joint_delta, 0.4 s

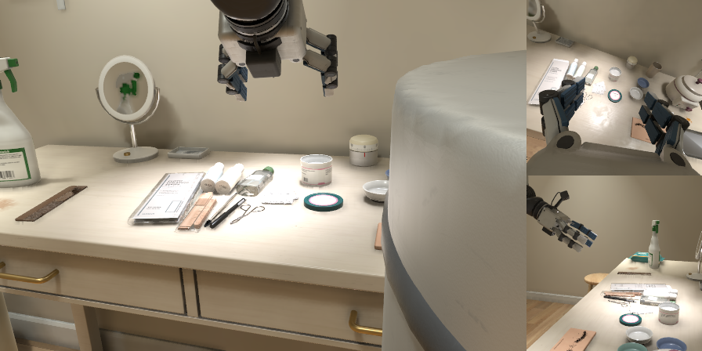R joints -11 42 130 -124 52 -11, 535 -75 237, 64 -55 -54, -63 -78 4, 105. Torso joints 131. Camera -1 234 313, 85 -43 -32, -46 -88 -5

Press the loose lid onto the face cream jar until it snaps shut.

R647554373410323431493
